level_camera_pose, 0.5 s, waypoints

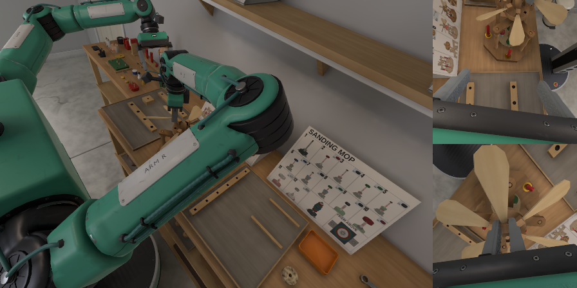R -81 505 559, -4 100 1, -11 -1 99, 13. L -175 445 801, 31 79 -53, -85 -1 -52, 110. Base. Camera 773, 11 74 66, 99 -14 0
R480626390496600501489499599013 L456611450531579447415499448110 B500500500

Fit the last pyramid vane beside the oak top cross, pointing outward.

R480630390496600501490499599000 L456611450532579447415499447110
